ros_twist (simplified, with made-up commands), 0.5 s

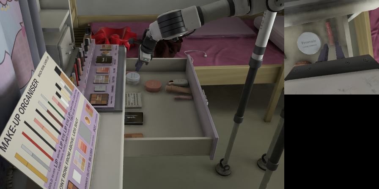R 637 -379 51, 30 -25 -92, -17 -96 20, 23. Base. Camera 884 899 804, -17 -80 -58, -98 20 2

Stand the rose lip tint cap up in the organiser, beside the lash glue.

twist: {linear: {x: 0.025, y: -0.017, z: -0.030}, angular: {x: 0.16, y: 0.12, z: -0.03}}
gripper: {position: 0.023}
cmd_vel: {linear: {x: 0.000, y: 0.000}, angular: {z: 0.000}}
